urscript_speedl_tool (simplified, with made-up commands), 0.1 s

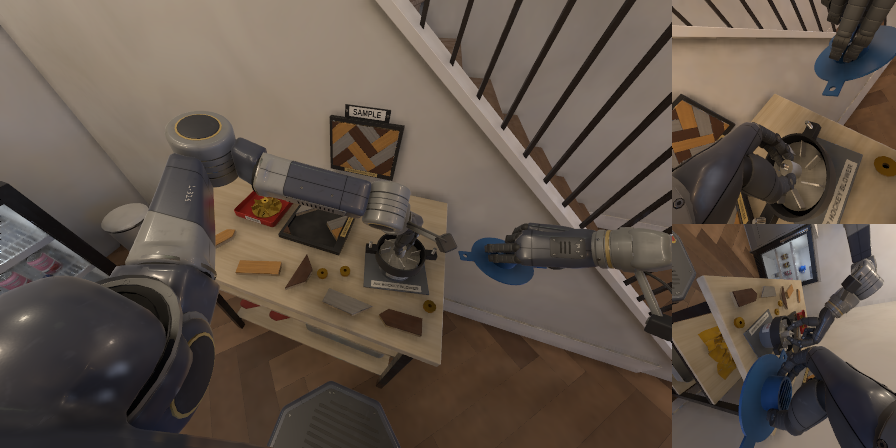R 368 399 278, 7 82 57, -99 0 13, 45, tips 16 15 125, 24 74 125, 6 75 126, -10 43 56, -22 42 51. L 165 451 340, 0 100 0, -65 0 -76, 15, tips 15 -31 124, 24 -60 125, 6 -62 125, -10 -43 56, -22 -42 51. Base. Head 20 47. Camera 555, 0 73 68, 100 0 0

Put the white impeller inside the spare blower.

right: speedl(in_tool([0.000, 0.000, 0.000, 0.00, 0.00, 0.00]), a=5)
right: rq_move(175)
right: set_thumb([0.000, 0.000, 0.000])
right: set_index([0.000, 0.000, 0.000])
right: set_middle([0.000, 0.000, 0.000])
right: set_ring([0.000, 0.000, 0.000])
right: set_little([0.000, 0.000, 0.000])
left: speedl(in_tool([-0.003, -0.003, 0.004, 0.00, 0.00, 0.00]), a=5)
left: rq_move(251)
left: set_thumb([-0.010, 0.080, 0.025])
left: set_index([0.009, -0.041, 0.015])
left: set_middle([0.000, -0.040, 0.015])
left: set_ring([0.000, 0.000, 0.000])
left: set_little([0.000, 0.000, 0.000])
set_base([0.000, 0.000, 0.00])
set_head([0.00, 0.00])
